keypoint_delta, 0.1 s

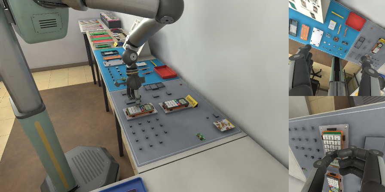R -37 512 689, 13 94 -32, -33 34 88, 0, tips 0 0 144, 23 11 109, 0 11 108, -23 11 108. L -60 126 1158, 0 100 0, 65 0 -76, 126, tips 0 76 145, 23 -74 147, 0 -74 147, -23 -74 147. Base. Camera 557, 0 56 83, 100 0 0

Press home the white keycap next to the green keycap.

R500516500499501501499501501t500500501i500500500m500501501r500500500 L500501500499499500499499500 B500500500
